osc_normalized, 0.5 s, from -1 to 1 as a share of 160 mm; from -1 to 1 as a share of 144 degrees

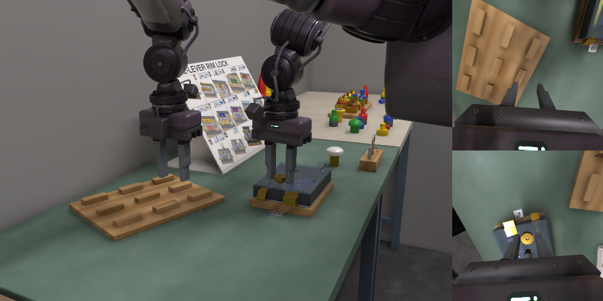R 347 106 916, 0 1 -100, 97 23 0, 32. L 446 297 943, 0 -1 -100, -93 -37 1, 39. Base. Camera -214 708 1208, 74 -61 -28, -64 -77 -2

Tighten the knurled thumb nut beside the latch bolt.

[-0.004, -0.003, 0.000, 0.000, 0.001, 0.444, 0.43, 0.000, 0.000, 0.000, 0.000, 0.000, 0.000, 0.29, 0.000, 0.000, 0.000]
